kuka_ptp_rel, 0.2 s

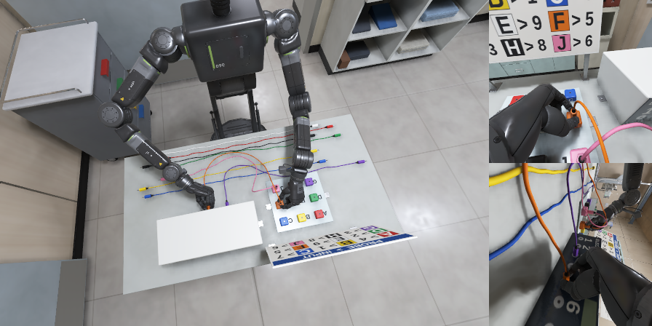R joints 62 53 -93 87 -2 3 5, 575 -214 49, 84 0 -54, 0 100 0, 2, tips 22 34 124, 16 57 125, 7 45 63, -10 43 56, -22 42 51. L joints 34 12 -22 77 29 -56 38, 614 101 51, 9 -54 -84, -98 -17 0, 1, tips 18 -36 124, 17 -60 125, 7 -45 63, -10 -43 56, -22 -42 51. Torso joints 350. Base. Camera 770 -49 1003, -36 3 -93, 20 98 -5

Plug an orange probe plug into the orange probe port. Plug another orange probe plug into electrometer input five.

R: PTP_REL {A1 -0.03, A2 1.46, A3 -0.03, A4 2.70, A5 -0.05, A6 -1.26, A7 -0.05}
R: GRIP(3.3)
R: SET_thumb({thumb_x 0.1, thumb_y -1.8, thumb_z 0.6})
R: SET_index({index_x 0.0, index_y 1.7, index_z 0.2})
L: PTP_REL {A1 0.01, A2 0.73, A3 0.40, A4 1.52, A5 0.50, A6 -1.35, A7 0.17}
L: GRIP(1.8)
L: SET_thumb({thumb_x 0.2, thumb_y 1.4, thumb_z -0.1})
L: SET_index({index_x -0.7, index_y -2.1, index_z 0.2})
SET_base({forward 0.2, left 0.0, turn_left -0.05})
